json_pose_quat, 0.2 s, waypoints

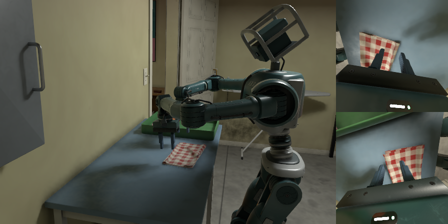R 447 -129 83, -9 1 -100, -99 5 9, 42. L 471 127 84, -9 1 -100, 99 -6 -9, 42. Base. Camera 188 1324 561, 22 -94 -25, -97 -23 2
{"right": {"position": [0.447, -0.129, 0.083], "rotation": [0.029, 0.687, -0.725, -0.035], "gripper": 0.042}, "left": {"position": [0.471, 0.127, 0.084], "rotation": [0.035, -0.727, -0.685, 0.030], "gripper": 0.042}, "base": [0.000, 0.000, 0.000]}

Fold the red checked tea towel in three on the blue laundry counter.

{"right": {"position": [0.450, -0.130, 0.067], "rotation": [0.031, 0.682, -0.730, -0.038], "gripper": 0.045}, "left": {"position": [0.474, 0.126, 0.069], "rotation": [0.035, -0.732, -0.680, 0.030]}}
